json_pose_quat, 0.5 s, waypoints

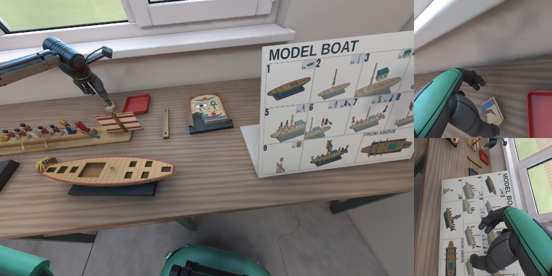R 421 -338 246, 33 -11 -94, 34 94 2, 49, tips 15 15 124, 24 78 125, 6 79 125, -10 41 66, -22 39 59. L 637 547 48, 0 0 -100, -63 -78 0, 78, tips 15 0 125, 24 -93 125, 6 -93 126, -10 -40 66, -21 -39 60. Base. Camera 226 17 365, 61 16 -77, 18 -98 -6
{"right": {"position": [0.421, -0.338, 0.246], "rotation": [0.177, 0.174, 0.969, -0.024], "gripper": 0.049, "thumb": [0.015, 0.015, 0.124], "index": [0.024, 0.078, 0.125], "middle": [0.006, 0.079, 0.125], "ring": [-0.010, 0.041, 0.066], "little": [-0.022, 0.039, 0.059]}, "left": {"position": [0.637, 0.547, 0.048], "rotation": [0.000, 0.943, -0.332, 0.001], "gripper": 0.078, "thumb": [0.015, 0.000, 0.125], "index": [0.024, -0.093, 0.125], "middle": [0.006, -0.093, 0.126], "ring": [-0.010, -0.040, 0.066], "little": [-0.021, -0.039, 0.060]}, "base": [0.000, 0.000, 0.000]}

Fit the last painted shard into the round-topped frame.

{"right": {"position": [0.422, -0.339, 0.246], "little": [-0.021, 0.040, 0.059]}, "left": {"position": [0.625, 0.540, 0.030], "rotation": [0.000, 0.946, -0.325, 0.001], "gripper": 0.079, "index": [0.024, -0.094, 0.125], "little": [-0.021, -0.040, 0.060]}}
